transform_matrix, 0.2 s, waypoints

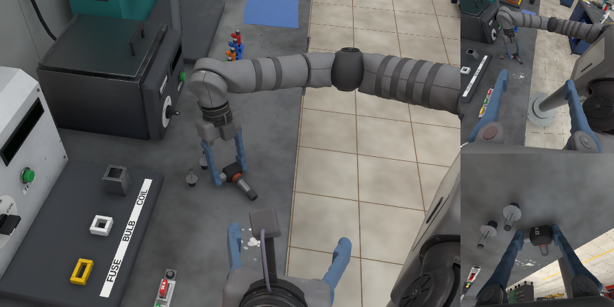R 537 -13 24, -29 10 -95, -34 -94 0, 61. L 253 284 373, 27 -79 -56, -92 -38 9, 124. Camera 161 566 861, 36 -56 -74, -83 -56 2
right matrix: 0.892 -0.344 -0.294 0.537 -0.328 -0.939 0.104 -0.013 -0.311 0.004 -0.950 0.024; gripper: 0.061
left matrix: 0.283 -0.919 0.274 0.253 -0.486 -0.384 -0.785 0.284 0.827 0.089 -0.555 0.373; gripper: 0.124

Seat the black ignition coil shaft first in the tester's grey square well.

right matrix: 0.904 -0.328 -0.273 0.539 -0.310 -0.945 0.106 -0.012 -0.293 -0.011 -0.956 0.051; gripper: 0.051
